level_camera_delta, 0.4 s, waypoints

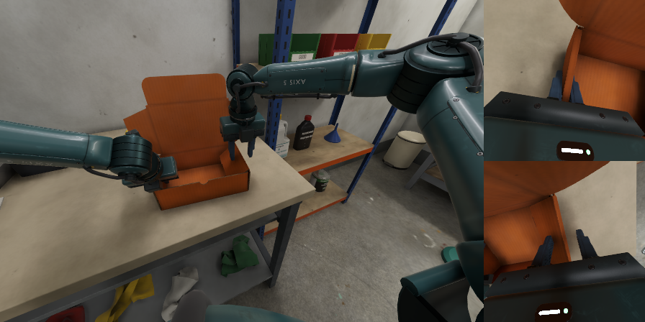R -2 287 425, -3 99 13, 95 -1 30, 45. L -231 337 363, -18 80 57, 95 0 31, 10. Base. Camera 1214, 0 59 81, 100 0 0

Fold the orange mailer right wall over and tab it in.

R492532508532500510474 L496519503503500502498 B500500500
